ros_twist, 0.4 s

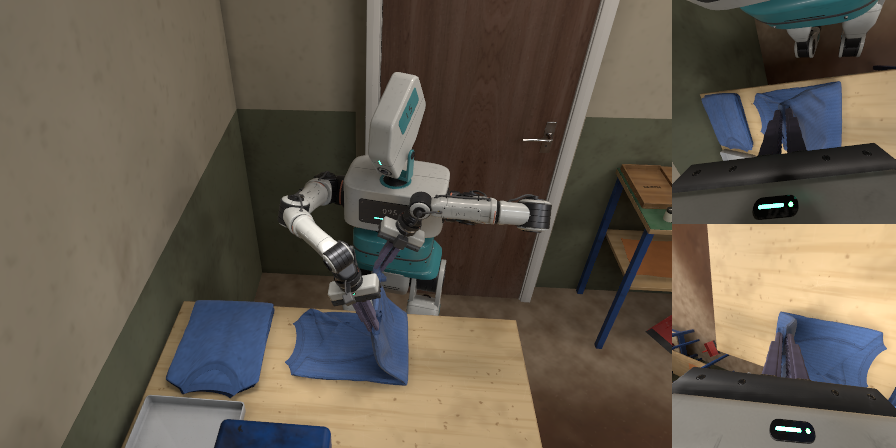R 542 36 251, -6 34 -94, 15 -93 -34, 8. L 307 6 251, 6 -40 -91, -15 90 -40, 8. Base. Camera 1481 230 1387, -74 -23 -63, -27 96 -3

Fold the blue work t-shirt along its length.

right_twist: {linear: {x: -0.006, y: 0.059, z: 0.001}, angular: {x: 0.02, y: 0.00, z: 0.11}}
right_gripper: {position: 0.007}
left_twist: {linear: {x: -0.001, y: 0.034, z: -0.001}, angular: {x: 0.00, y: 0.00, z: 0.11}}
left_gripper: {position: 0.008}
cmd_vel: {linear: {x: 0.000, y: 0.000}, angular: {z: -0.099}}
